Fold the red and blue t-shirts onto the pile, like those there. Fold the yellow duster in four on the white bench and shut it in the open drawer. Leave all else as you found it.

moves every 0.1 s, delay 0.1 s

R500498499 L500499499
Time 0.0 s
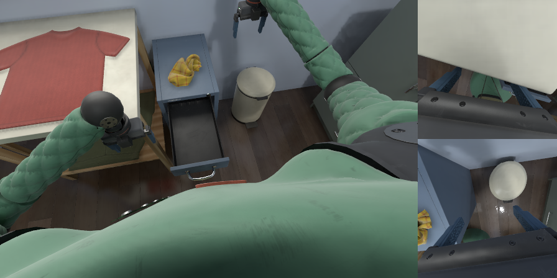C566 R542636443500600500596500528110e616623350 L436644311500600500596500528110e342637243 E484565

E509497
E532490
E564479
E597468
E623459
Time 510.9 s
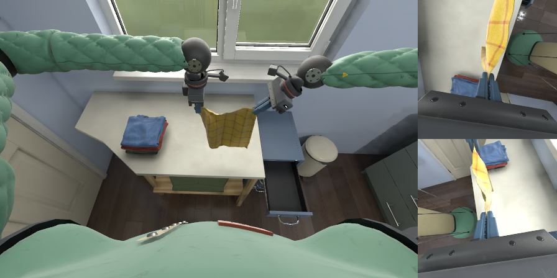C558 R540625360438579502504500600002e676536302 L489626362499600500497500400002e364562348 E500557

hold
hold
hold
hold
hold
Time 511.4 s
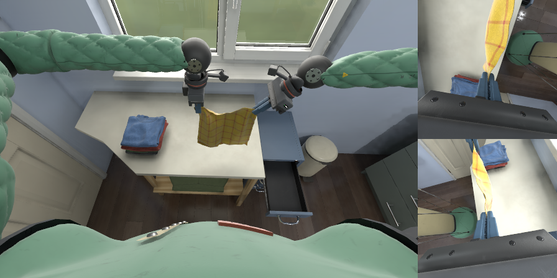C558 R540625360438579502504500600002e676536302 L489626362499600500497500400002e364562348 E500557

hold
hold
hold
hold
hold
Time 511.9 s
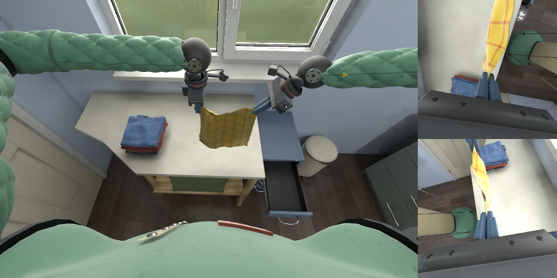C558 R540625360438579502504500600002e677536302 L489626362499600500497500400002e364562348 E500557

hold
hold
hold
hold
hold
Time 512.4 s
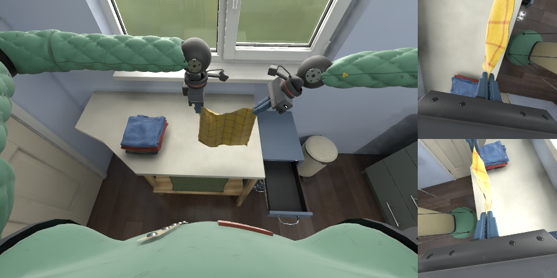C558 R540625360438579502504500600002e677536301 L489626362499600500497500400002e364562348 E500557

hold
hold
hold
hold
hold
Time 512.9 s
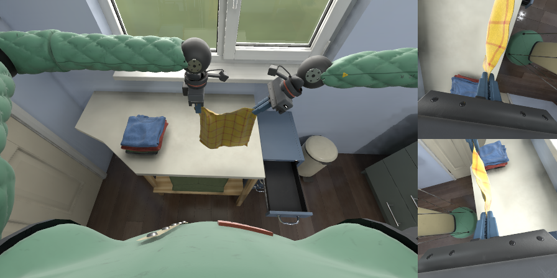C558 R540625360438579502504500600002e677536301 L489626362499600500497500400002e364562348 E500557

hold
hold
hold
hold
hold
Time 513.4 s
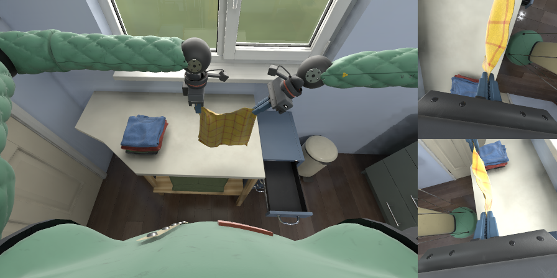C558 R540625360438579502504500600002e677536301 L489626362499600500497500400002e364562348 E500557

hold
hold
hold
hold
hold
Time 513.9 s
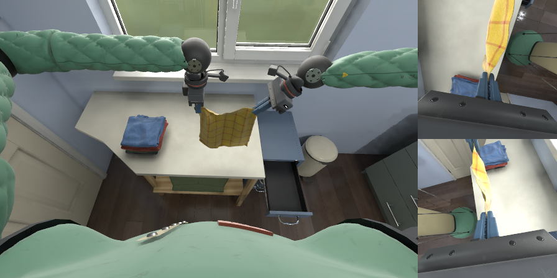C558 R540625360438579502504500600002e677536301 L489626362499600500497500400002e364562348 E500557

hold
hold
hold
hold
hold
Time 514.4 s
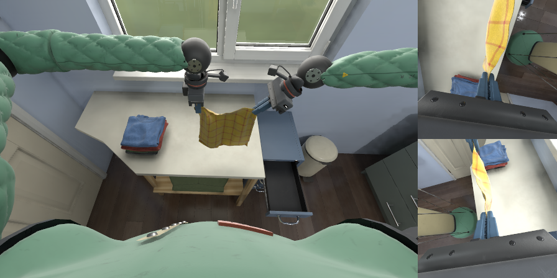C558 R540625360438579502504500600002e677536301 L489626362499600500497500400002e364562348 E500557

hold
hold
hold
R499507490500500492490 L496507490500501499500
R499517480500500486500e487500520 L493517481
R497523476500500485500e489510520 L491523476
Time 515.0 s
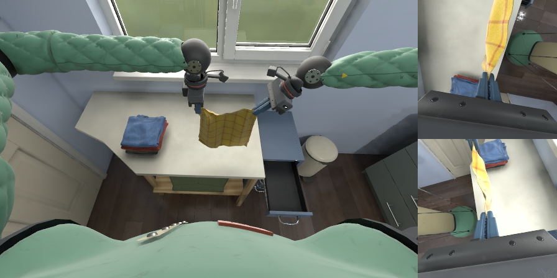C558 R540627358442581502504501600002e675535303 L489627360500600500496500400002e363563347 E500557

R498527475500500487500e493519516 L493525474
R499532472500500490500 L495530473
R500532473500500492500 L496531474
R500520483 L497519483
R500505494 L498506493
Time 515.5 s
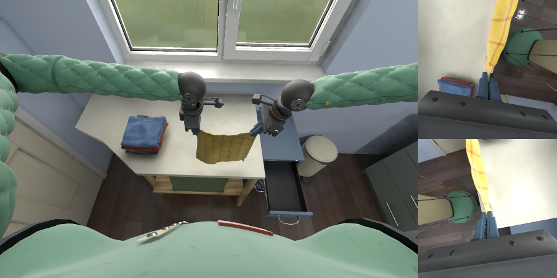C558 R540643345461592502504500600002e672543310 L486643347500600500496500400002e361573344 E500557

hold
R499499499500500499500
R498499499
hold
hold
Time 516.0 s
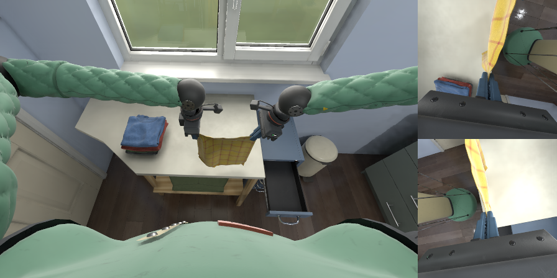C558 R540645344463593501504500600002e671544311 L486645345500600500496500400002e361575343 E500557

hold
L499498499
R500499498 L498498499
hold
hold
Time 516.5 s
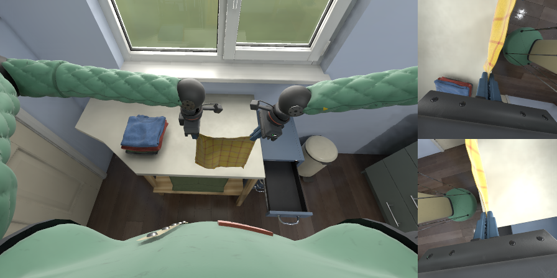C558 R540645343463593501504500600002e671544311 L485645345500600500496500400002e360574343 E500557

hold
hold
hold
hold
hold
